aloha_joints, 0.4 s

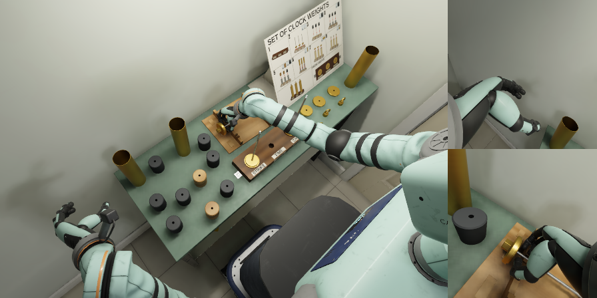R joints 36 12 -15 72 42 -77 53, 571 -119 26, -13 29 -95, 99 -5 -16, 11, tips 14 23 91, 15 56 92, 6 37 62. L joints 22 17 27 136 58 -121 106, 468 354 322, 63 -44 -64, -57 -82 0, 58, tips 13 -4 104, 20 -74 106, 6 -74 105. Torso joints 280. Base. Camera 186 235 866, 34 -31 -89, -65 -76 2
[0.390, 0.290, 0.477, 2.370, 1.015, -2.115, 1.842, 0.72, 0.013, -0.004, 0.104, 0.020, -0.074, 0.106, 0.006, -0.074, 0.105, 0.624, 0.206, -0.270, 1.256, 0.738, -1.351, 0.920, 0.13, 0.014, 0.023, 0.091, 0.015, 0.056, 0.092, 0.006, 0.037, 0.062, 0.280, 0.000, 0.000, 0.000]

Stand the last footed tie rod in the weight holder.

[0.390, 0.290, 0.477, 2.371, 1.015, -2.116, 1.842, 0.72, 0.013, -0.004, 0.104, 0.020, -0.075, 0.106, 0.006, -0.075, 0.105, 0.622, 0.207, -0.270, 1.260, 0.737, -1.352, 0.921, 0.07, 0.014, 0.027, 0.091, 0.015, 0.052, 0.092, 0.006, 0.037, 0.062, 0.280, 0.000, 0.000, 0.000]
